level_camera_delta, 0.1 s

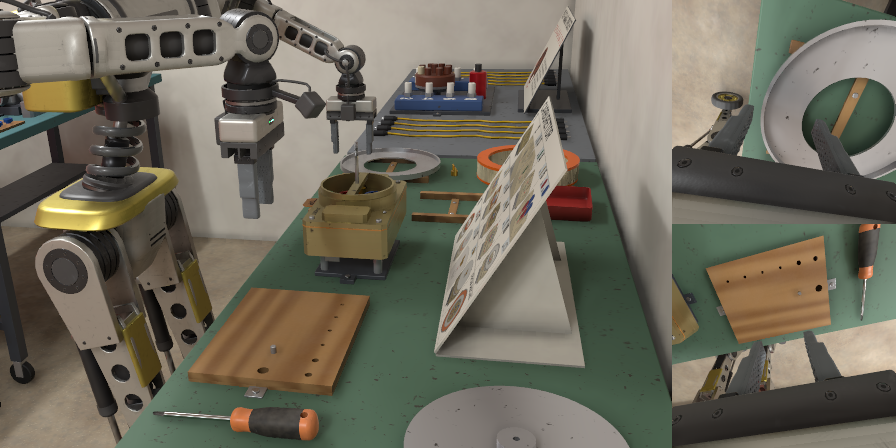R -112 318 920, -1 100 0, -23 0 -97, 46. L 23 475 1740, 0 100 0, 97 0 -23, 69. Base. Camera 529, -1 36 93, 100 4 0

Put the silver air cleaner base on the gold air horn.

R500500500500500500500 L500504500500500500500 B500500500
